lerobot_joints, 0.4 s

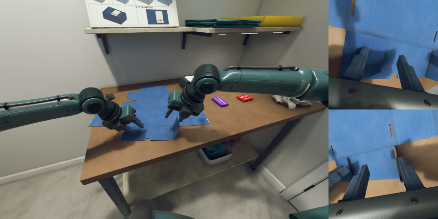R joints 105 47 -98 118 83 -65 85, 469 -107 89, 38 28 -88, -12 -93 -35, 50. L joints 94 40 -97 108 84 -54 66, 491 56 33, 29 -43 -85, -13 -90 41, 50. Torso joints 248. Base. Head -9 36. Camera 114 -13 391, 80 -12 -59, -15 -99 0
{"right_j1.pos": 104.6, "right_j2.pos": 46.5, "right_j3.pos": -97.7, "right_j4.pos": 117.7, "right_j5.pos": 83.2, "right_j6.pos": -65.0, "right_j7.pos": 85.4, "right_grip.pos": 46, "left_j1.pos": 93.7, "left_j2.pos": 40.3, "left_j3.pos": -96.9, "left_j4.pos": 108.0, "left_j5.pos": 84.2, "left_j6.pos": -54.0, "left_j7.pos": 66.3, "left_grip.pos": 46, "t1.pos": 247.7, "forward.pos": 0.0, "left.pos": 0.0, "turn_left.pos": 0.0, "pan.pos": -8.6, "tilt.pos": 36.3}

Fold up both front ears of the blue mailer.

{"right_j1.pos": 98.9, "right_j2.pos": 39.9, "right_j3.pos": -99.0, "right_j4.pos": 115.5, "right_j5.pos": 75.5, "right_j6.pos": -59.0, "right_j7.pos": 92.9, "right_grip.pos": 46, "left_j1.pos": 93.0, "left_j2.pos": 40.3, "left_j3.pos": -97.1, "left_j4.pos": 107.9, "left_j5.pos": 84.2, "left_j6.pos": -53.3, "left_j7.pos": 66.2, "left_grip.pos": 46, "t1.pos": 247.2, "forward.pos": 0.0, "left.pos": 0.1, "turn_left.pos": 0.0, "pan.pos": -8.5, "tilt.pos": 36.3}
